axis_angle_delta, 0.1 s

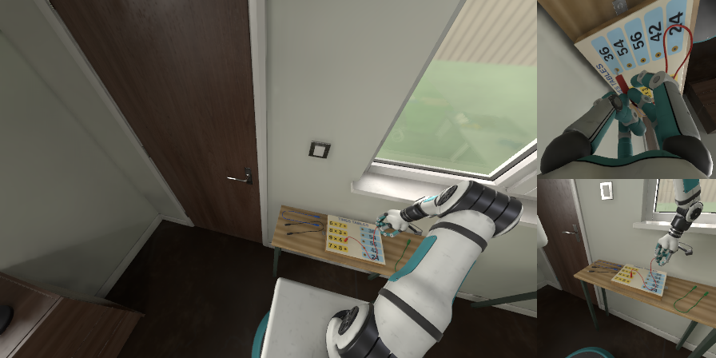R 594 -246 157, 6 30 -95, -24 93 27, 15, tips 0 28 100, 23 -8 147, 8 4 144, -8 4 144, -24 -8 147. Base. Camera 20 205 1017, 65 17 -74, 25 -97 0

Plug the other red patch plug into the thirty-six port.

position: 0.4 0.8 -0.2; rotation: 0.75 0.10 -0.65 10.0; gripper: 0.0; thumb: 0.0 0.0 0.0; index: 0.0 0.0 0.0; middle: -0.9 -0.1 -0.3; ring: 0.8 -0.1 -0.3; little: 0.0 0.0 0.0
base: 0.0 0.0 0.0
